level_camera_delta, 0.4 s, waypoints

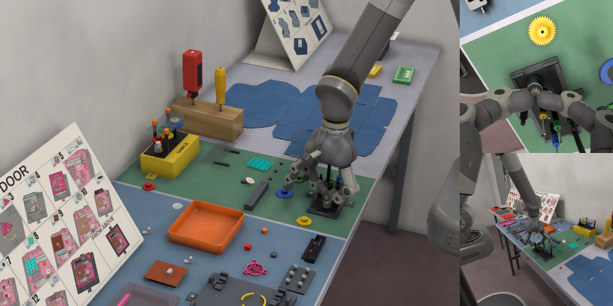R 235 957 1451, -2 100 1, -68 -2 74, 3, tips 0 -15 158, 30 94 176, 0 11 160, -30 94 176. Base. Camera 1002, 1 50 86, 100 -1 0

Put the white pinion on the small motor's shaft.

R500503500500500500497t500504498i500500500m500494497r500500500 B500500500
